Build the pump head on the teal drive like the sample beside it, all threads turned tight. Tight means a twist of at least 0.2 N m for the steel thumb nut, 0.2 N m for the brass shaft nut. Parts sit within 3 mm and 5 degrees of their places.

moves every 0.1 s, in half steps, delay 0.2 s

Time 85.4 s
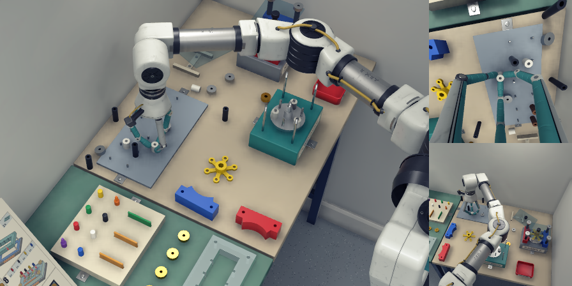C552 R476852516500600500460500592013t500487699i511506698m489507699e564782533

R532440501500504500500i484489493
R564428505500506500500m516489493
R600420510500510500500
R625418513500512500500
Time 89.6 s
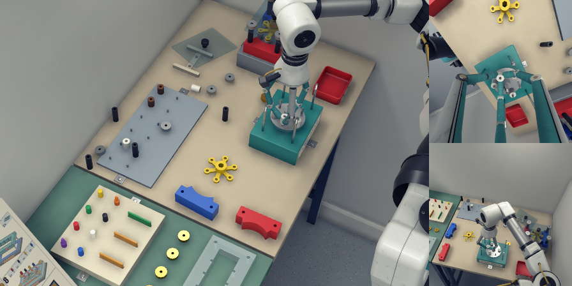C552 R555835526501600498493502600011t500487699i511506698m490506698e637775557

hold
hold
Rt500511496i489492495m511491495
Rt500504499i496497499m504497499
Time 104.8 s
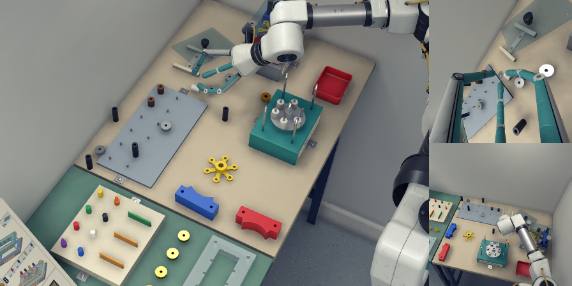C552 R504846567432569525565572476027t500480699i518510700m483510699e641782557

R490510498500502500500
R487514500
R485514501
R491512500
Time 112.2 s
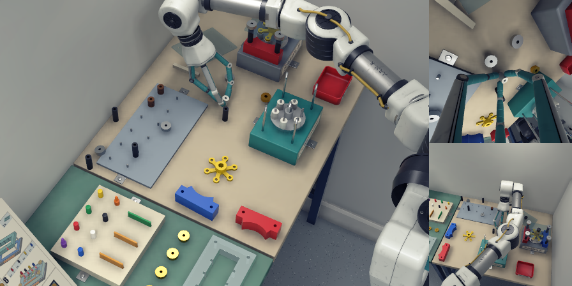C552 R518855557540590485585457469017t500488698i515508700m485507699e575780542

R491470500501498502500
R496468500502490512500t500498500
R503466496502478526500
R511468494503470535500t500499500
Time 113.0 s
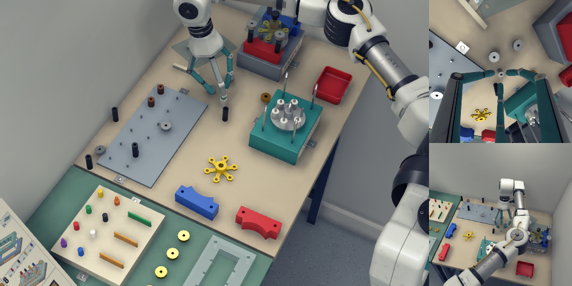C552 R517847558524597492595475483031t500477699i519511699m481511699e586775548

R525482487509468534500e602500530
R517488489506476524500
hold
hold
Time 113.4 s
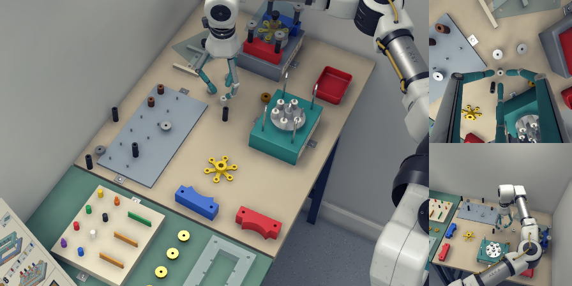C552 R519845557506600499600494500031t500477700i519511699m481511699e604772554

R501498497
hold
hold
R501516497t500503499i497499499m503498499
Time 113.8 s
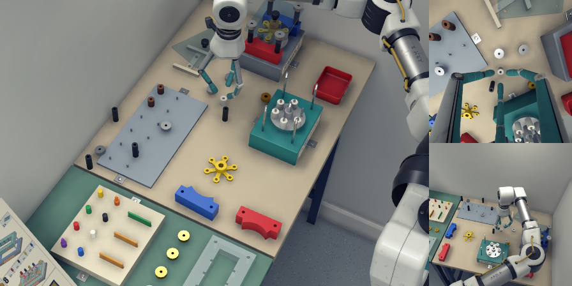C552 R519845556500600500600500506031t500477700i519511699m481511699e609772555

R499538498t500511497i488493496m512493496
R499552498t500504499i496498499m504498499
R499554498t500510497i488493496m512493496
R501538497t500495502i507504503m493504503
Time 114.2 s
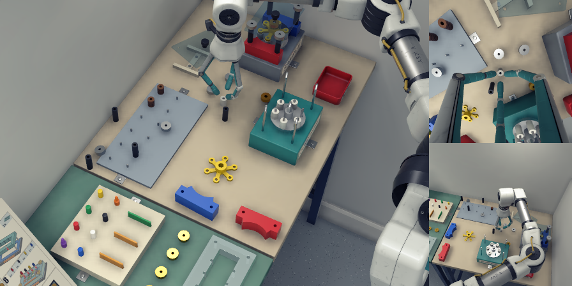C552 R519848556500600500600500506015t500485698i512507697m488507697e609773555

Rt500494502
Rt500492502i510506504m490507504
Rm497502501
Ri501501500
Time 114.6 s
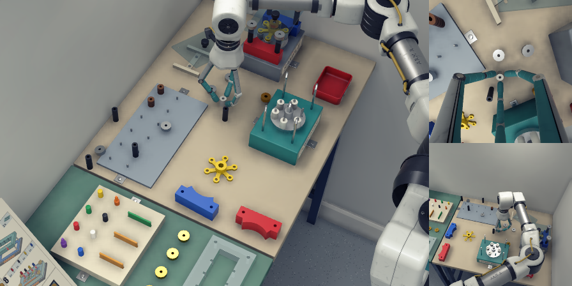C552 R519854556500600500600500506025t500481699i517509699m483509699e608776556

hold
Rt500501500i499500500
hold
R499496498
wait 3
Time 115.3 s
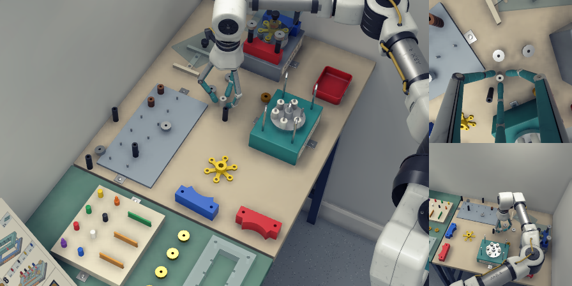C552 R519854556500600500600500506028t500480699i518510700m482511700e608776556

hold
Rt500504500i496497500m505497500
hold
Rt500504500i496497500m505497500
Rt500501500i498499499m503498499
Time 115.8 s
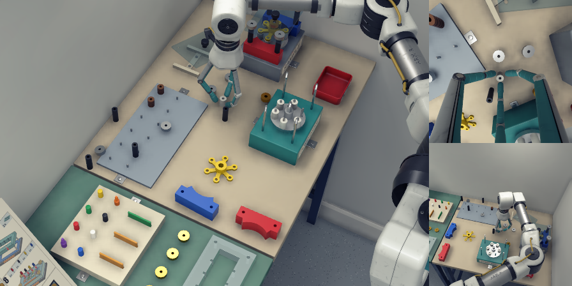C552 R519854557500600500600500506023t500482699i516509700m484509700e608776556

Rt500506498i492495497m508495497
Rt500501500i499499500m502499500
Rt500506499i493496498m508496498
Rt500511496i485492494m515492494
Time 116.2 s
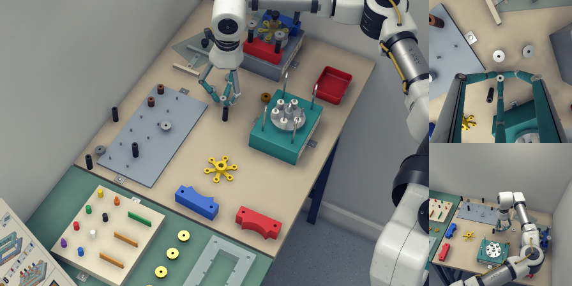C552 R519854557500600500600500506014t500485699i512506699m489506699e608776556

Rt500514495i481490492m519489492
Rt500512496i483491493m517490492
R501488497500502500500t500511496i482491493m518489492
R501470497500504500500m518488492
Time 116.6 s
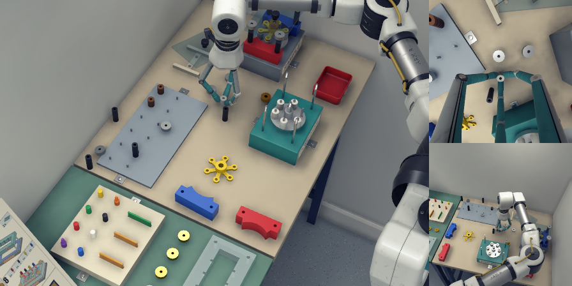C552 R519854557500600500600500506012t500487698i511506699m490507699e608776556

R501442497500512500500
R503412496500526500500
R517388489500546500500
R538372478502568499500
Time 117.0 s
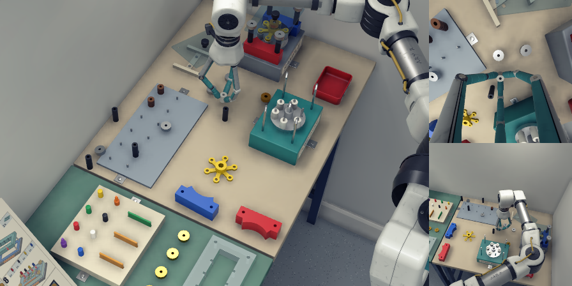C552 R519849557500600500600500502012t500487698i511505699m490506699e608775555

R569378463502584499500e559456505
R597398453500594500500e585462507
R618424444500600500500
R628446438500602500500
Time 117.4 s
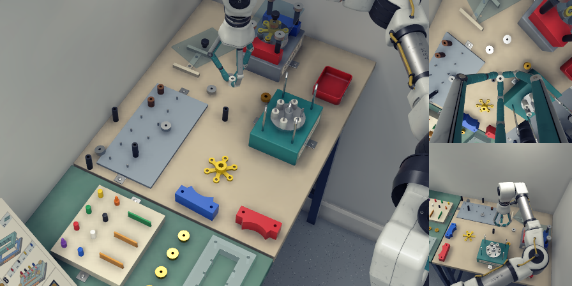C552 R526830553500600500594500465012t500487698i510505698m489506699e613768556

R635462435499602498500i482493493m519489491
R639470433499600498500
R634484433497592499500
R622502440499578498500
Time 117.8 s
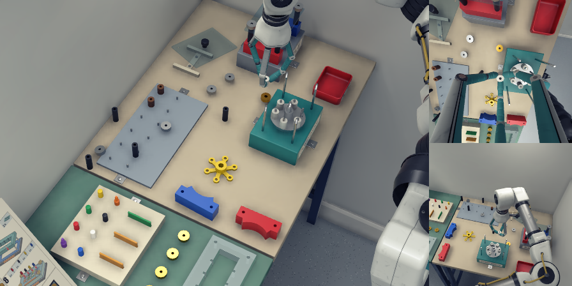C552 R546821544499600501561501420012t500487698i510506698m489506699e631766556

R594524452499560498500
R558536469498540496500
R529536482499524498500
R511524492499512498500
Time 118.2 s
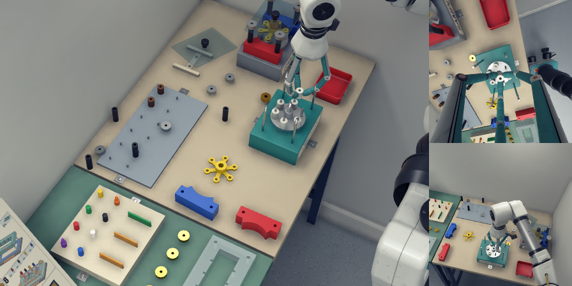C552 R565822535499600501522501403012t500487698i510506699m490506699e648769555

hold
hold
hold
hold
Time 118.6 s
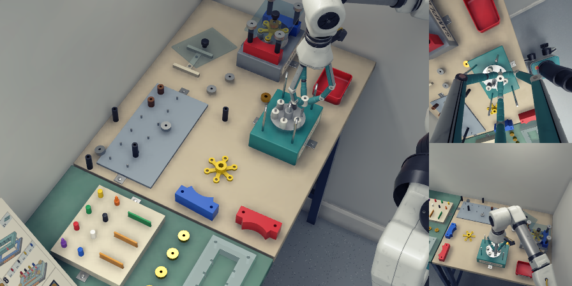C552 R567826534500600500515500401012t500487698i510506699m490506699e651771554

R501500497496506502500
R501502497495510503500
R501506497495512503500
R501510497496510502500
R500514496
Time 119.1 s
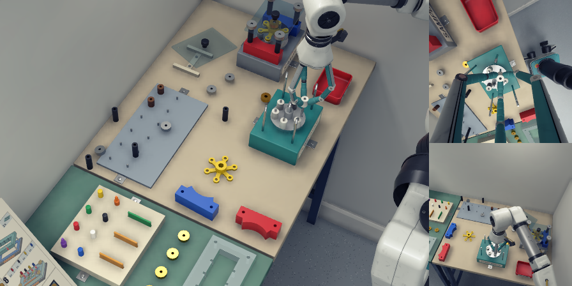C552 R567827534499600499512499401012t500487698i510506699m490506699e652772554

R500516496498502501500
R500516496
R501516497
Rt500511497i481493493
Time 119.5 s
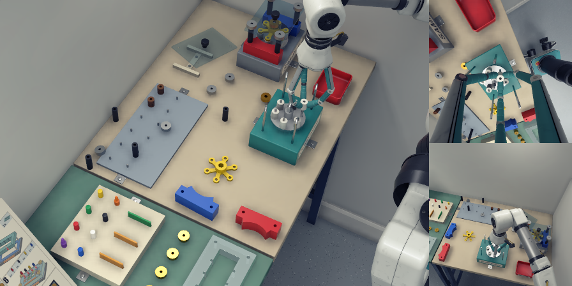C552 R567829533499600497508497400012t500487698i510506699m490506699e653773554

hold
hold
hold
R501514497
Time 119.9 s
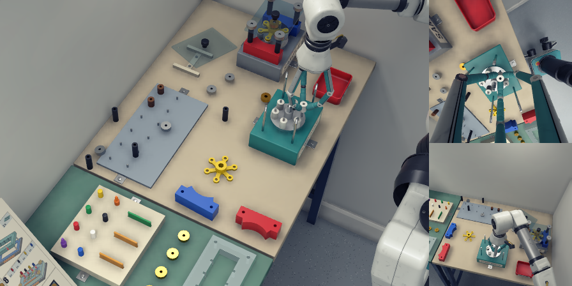C552 R567831533498600497509497400012t500487699i510506699m489506699e654774554

R501528497
R501536497t500510497i483493493m519490492
R501532497
R500520496
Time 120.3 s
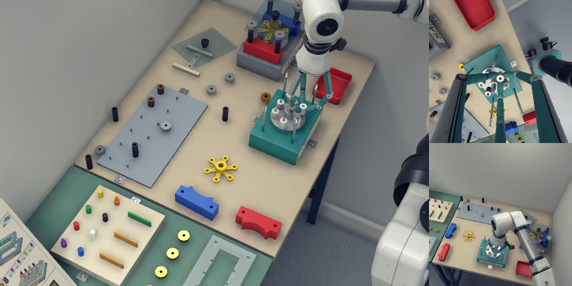C552 R567834533498600497509497400012t500487699i510506699m489506699e654774554

R500510496
hold
R501500497
hold
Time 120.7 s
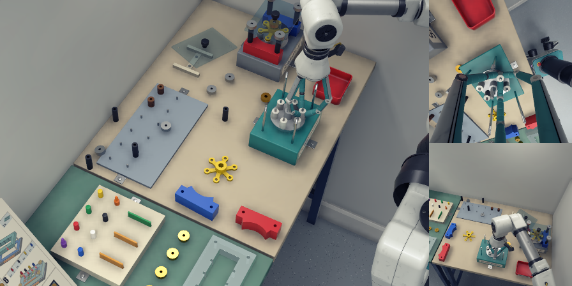C552 R567838533498600497509497400012t500487699i510506699m489506699e654775554

hold
Rt500505498i491496497m510495496
Rt500499500i500500501m501500500
R501498497i501500500m499500500
Rt500498500i501501500m499501500
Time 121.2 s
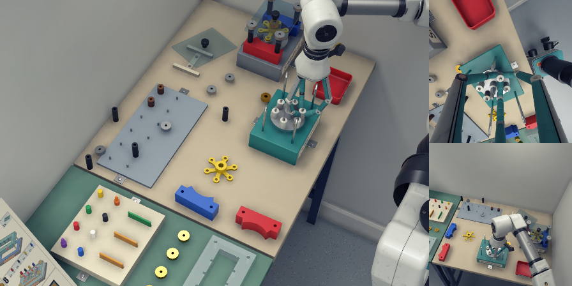C552 R567838533498600497509497400013t500487698i511506699m489506699e654775554

Rt500498500i501501499m498501500
Rt500497500i502501500m498501500
Rt500492500i508504500m492505500
Rt500492501i509505501m492505500
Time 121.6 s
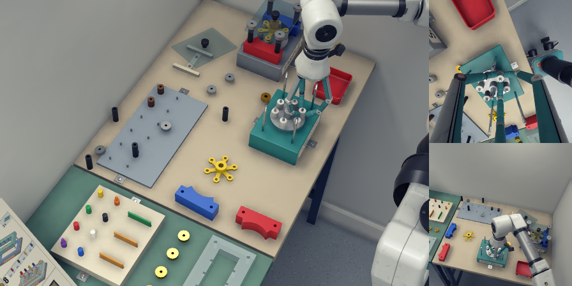C552 R567838533498600497509497400018t500484699i512508699m487507699e655775554

hold
hold
R501486497t500499500
R501468497
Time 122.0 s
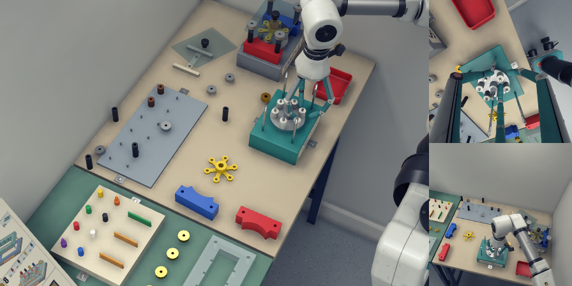C552 R567838533498600497509497400036t500476700i521512700m479512700e655775554

R492440493500502500500
R481410485500506500500
R454396470502512499500
R423398448502516499500
